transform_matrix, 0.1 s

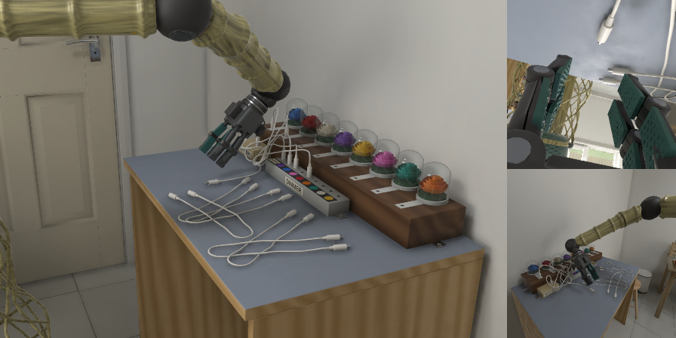R 698 22 85, -69 -15 -71, 21 -98 1, 51. Base. Camera 460 -1413 591, 22 91 -35, 97 -23 1
matrix: 0.690 0.213 -0.691 0.698 0.147 -0.977 -0.155 0.022 -0.708 0.005 -0.706 0.085; gripper: 0.051
base: 0.000 0.000 0.000

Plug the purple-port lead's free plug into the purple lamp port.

matrix: 0.692 0.209 -0.691 0.698 0.144 -0.978 -0.152 0.022 -0.708 0.006 -0.707 0.079
